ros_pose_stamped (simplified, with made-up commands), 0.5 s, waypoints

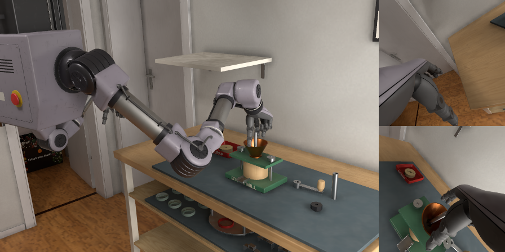R 534 -460 178, 0 0 -100, 100 8 0, 96, tips 15 -10 123, 26 104 125, 5 104 125, -11 40 66, -27 38 59. L 556 281 150, 0 0 -100, -100 0 0, 96, tips 15 12 123, 26 -105 124, 5 -106 125, -16 -106 122, -40 -102 103. Base. Camera -636 -1012 641, 77 55 -30, 57 -82 -5
right_pose: {position: {x: 0.5341, y: -0.4598, z: 0.1783}, orientation: {x: -0.677, y: -0.736, z: -0.002, w: 0.001}}
right_gripper: {position: 0.0960}
right_thumb: {thumb_x: 0.0152, thumb_y: -0.0105, thumb_z: 0.1235}
right_index: {index_x: 0.0258, index_y: 0.1040, index_z: 0.1247}
right_middle: {middle_x: 0.0050, middle_y: 0.1044, middle_z: 0.1252}
right_ring: {ring_x: -0.0113, ring_y: 0.0402, ring_z: 0.0658}
right_little: {little_x: -0.0271, little_y: 0.0378, little_z: 0.0592}
left_pose: {position: {x: 0.5556, y: 0.2814, z: 0.1502}, orientation: {x: 0.707, y: -0.707, z: 0.000, w: 0.000}}
left_gripper: {position: 0.0960}
left_thumb: {thumb_x: 0.0150, thumb_y: 0.0120, thumb_z: 0.1231}
left_index: {index_x: 0.0259, index_y: -0.1054, index_z: 0.1244}
left_middle: {middle_x: 0.0050, middle_y: -0.1062, middle_z: 0.1253}
left_ring: {ring_x: -0.0161, ring_y: -0.1064, ring_z: 0.1217}
left_little: {little_x: -0.0397, little_y: -0.1020, little_z: 0.1032}
base: {forward: 0.0000, left: 0.0000, turn_left: 0.000}

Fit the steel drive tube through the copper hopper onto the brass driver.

right_pose: {position: {x: 0.5345, y: -0.4748, z: 0.1868}, orientation: {x: -0.693, y: -0.721, z: -0.002, w: 0.002}}
right_gripper: {position: 0.0858}
right_thumb: {thumb_x: 0.0152, thumb_y: -0.0015, thumb_z: 0.1245}
right_index: {index_x: 0.0248, index_y: 0.0950, index_z: 0.1257}
right_middle: {middle_x: 0.0050, middle_y: 0.0974, middle_z: 0.1252}
right_ring: {ring_x: -0.0116, ring_y: 0.0405, ring_z: 0.0651}
right_little: {little_x: -0.0272, little_y: 0.0373, little_z: 0.0589}
left_pose: {position: {x: 0.5555, y: 0.2814, z: 0.1502}, orientation: {x: 0.707, y: -0.707, z: 0.000, w: 0.000}}
base: {forward: 0.0000, left: -0.0002, turn_left: 0.000}
